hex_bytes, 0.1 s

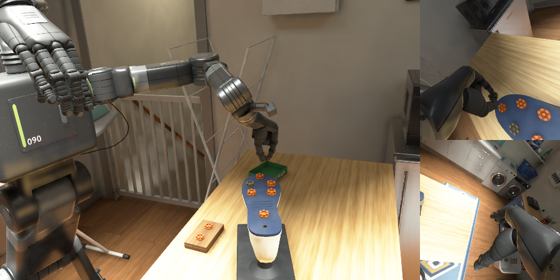R -230 121 527, 0 100 0, 78 0 -62, 96, tips 15 -12 123, 21 106 124, 4 106 125, -13 107 122, -28 104 102. L 133 411 938, 1 100 0, -73 0 -68, 8, tips 15 -31 124, 15 -63 126, 7 -45 63, -10 -42 56, -22 -42 51. Base. Camera 1480, -2 35 94, 100 6 0

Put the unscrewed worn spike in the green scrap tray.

8008008008008008000008008008008008008008008008008008008008008008007247028028077FB86BFFF800800800800800800800800800800800800800800800800800800
